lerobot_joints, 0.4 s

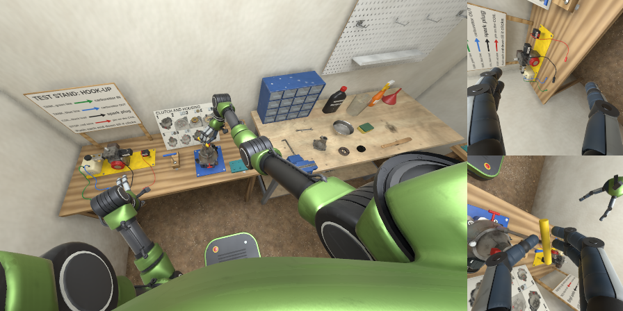R joints -12 48 43 13 -96 -111, 639 30 1143, -46 67 -59, -33 49 81, 20, tips 0 -19 145, 12 18 146, -12 18 146. L joints 26 -15 135 0 -109 0, 425 386 1148, 69 33 -65, -58 -28 -76, 126, tips 0 75 145, 12 -74 147, -12 -74 147. Torso joints 842. Base. Head -12 58. Camera 102 -13 1834, 52 -11 -85, -21 -98 0
{"right_j1.pos": -12.1, "right_j2.pos": 48.4, "right_j3.pos": 42.8, "right_j4.pos": 12.8, "right_j5.pos": -96.2, "right_j6.pos": -111.5, "right_grip.pos": 16, "right_thumb_x.pos": 0.0, "right_thumb_y.pos": -19.0, "right_thumb_z.pos": 144.9, "right_index_x.pos": 11.5, "right_index_y.pos": 18.2, "right_index_z.pos": 146.2, "right_middle_x.pos": -11.5, "right_middle_y.pos": 17.9, "right_middle_z.pos": 146.4, "left_j1.pos": 25.7, "left_j2.pos": -15.3, "left_j3.pos": 134.5, "left_j4.pos": 0.1, "left_j5.pos": -109.3, "left_j6.pos": 0.0, "left_grip.pos": 100, "left_thumb_x.pos": 0.0, "left_thumb_y.pos": 75.2, "left_thumb_z.pos": 145.4, "left_index_x.pos": 11.5, "left_index_y.pos": -74.1, "left_index_z.pos": 146.5, "left_middle_x.pos": -11.5, "left_middle_y.pos": -74.1, "left_middle_z.pos": 146.5, "t1.pos": 842.4, "forward.pos": 0.0, "left.pos": 0.0, "turn_left.pos": 0.0, "pan.pos": -11.9, "tilt.pos": 58.1}

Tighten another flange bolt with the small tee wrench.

{"right_j1.pos": -12.3, "right_j2.pos": 48.1, "right_j3.pos": 43.1, "right_j4.pos": 12.8, "right_j5.pos": -96.1, "right_j6.pos": -111.3, "right_grip.pos": 6, "right_thumb_x.pos": 0.0, "right_thumb_y.pos": -13.8, "right_thumb_z.pos": 144.9, "right_index_x.pos": 11.5, "right_index_y.pos": 13.1, "right_index_z.pos": 146.3, "right_middle_x.pos": -11.5, "right_middle_y.pos": 11.4, "right_middle_z.pos": 146.5, "left_j1.pos": 25.7, "left_j2.pos": -15.3, "left_j3.pos": 134.5, "left_j4.pos": 0.1, "left_j5.pos": -109.3, "left_j6.pos": 0.0, "left_grip.pos": 100, "left_thumb_x.pos": 0.0, "left_thumb_y.pos": 75.2, "left_thumb_z.pos": 145.4, "left_index_x.pos": 11.5, "left_index_y.pos": -74.1, "left_index_z.pos": 146.5, "left_middle_x.pos": -11.5, "left_middle_y.pos": -74.1, "left_middle_z.pos": 146.5, "t1.pos": 842.3, "forward.pos": 0.0, "left.pos": -0.1, "turn_left.pos": 0.0, "pan.pos": -11.9, "tilt.pos": 58.1}
